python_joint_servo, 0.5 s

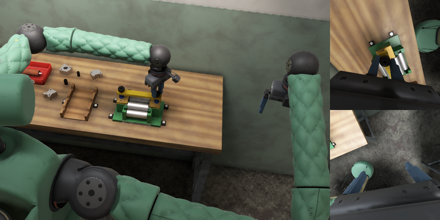R joints -60 85 87 109 96 -116 15, 510 -714 384, 0 0 -100, 0 -100 0, 110. L joints 89 4 -91 90 88 -89 -34, 697 -254 145, 0 0 -100, -87 50 0, 28. Torso joints 693. Base. Camera -305 -482 1228, 64 12 -76, 25 -97 6
right.servo_j([-1.039, 1.477, 1.513, 1.895, 1.675, -2.029, 0.255])
right.gripper.move(0.110)
left.servo_j([1.551, 0.078, -1.590, 1.572, 1.543, -1.545, -0.598])
left.gripper.move(0.028)
torso.move(0.693)
base.move(0.000, 0.000, 0.000)

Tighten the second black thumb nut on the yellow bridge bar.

right.servo_j([-1.009, 1.475, 1.481, 1.896, 1.672, -2.028, 0.255])
left.servo_j([1.558, 0.077, -1.603, 1.570, 1.549, -1.533, -1.676])
left.gripper.move(0.017)
torso.move(0.696)
